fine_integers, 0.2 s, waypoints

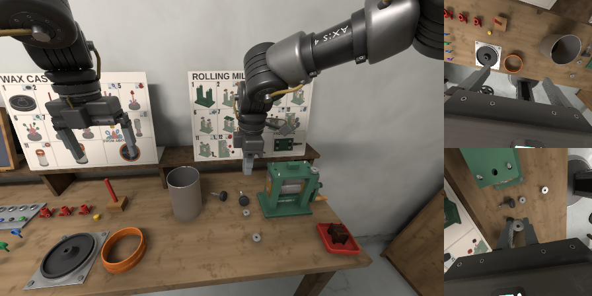R 523 -121 192, 0 0 -100, -100 6 0, 22. L 485 227 293, 0 0 -100, 0 -100 0, 110. Base. Camera 139 -8 498, 85 -8 -52, -10 -100 0
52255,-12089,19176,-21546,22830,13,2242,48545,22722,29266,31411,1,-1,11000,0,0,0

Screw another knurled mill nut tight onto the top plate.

53878,-16258,20560,-27078,15891,25,1246,48588,22687,29265,31412,9,-6,11000,0,1,-1
